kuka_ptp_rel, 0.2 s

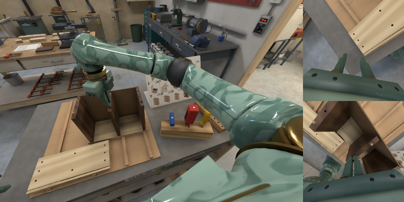R joints 83 14 -71 80 126 -132 65, 495 -50 1134, -1 0 -100, 72 -69 0, 6. L joints 27 70 -38 121 77 -86 3, 427 359 1011, 40 0 -92, -84 -41 -36, 40. Torso joints 440. Base. Head -30 45. Camera 105 -40 1480, 61 -35 -71, -50 -87 0

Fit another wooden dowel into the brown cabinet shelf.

R: PTP_REL {A1 0.06, A2 0.71, A3 -0.27, A4 1.36, A5 0.39, A6 0.13, A7 0.66}
R: GRIP(0.0)
L: PTP_REL {A1 -0.08, A2 0.13, A3 0.03, A4 0.17, A5 -0.04, A6 0.07, A7 0.09}
